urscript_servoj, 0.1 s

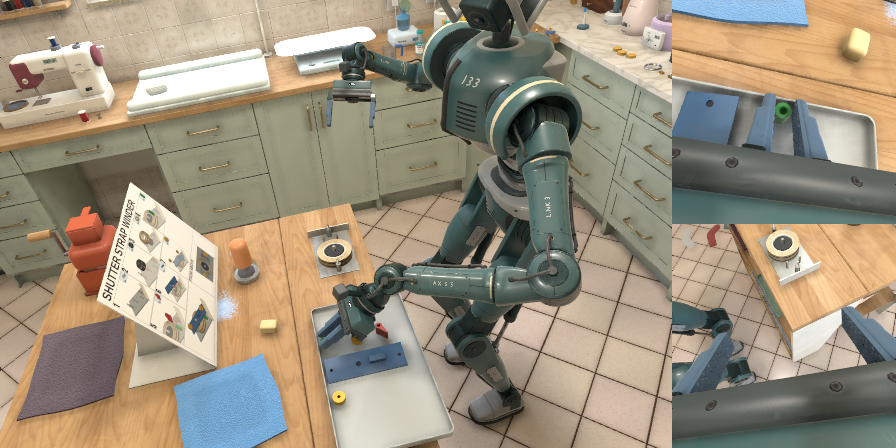R joints -3 58 20 131 -79 82 -40, 352 -244 229, 29 68 -68, 95 -29 11, 110. L joints 24 58 -45 101 21 -42 -129, 553 341 31, 77 -1 -64, -1 -100 0, 18. Torso joints 419. Base. Camera 548 1052 880, -7 -79 -61, -98 18 -13
servoj([-0.0541, 1.0159, 0.3546, 2.2893, -1.3848, 1.4338, -0.6949]) # right
rq_move(0) # right
servoj([0.4236, 1.0187, -0.7799, 1.7688, 0.3657, -0.7334, -2.2464]) # left
rq_move(213) # left
set_torso([0.419])
set_base([0.000, 0.000, 0.0000])

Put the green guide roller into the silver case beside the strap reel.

rq_move(237) # left
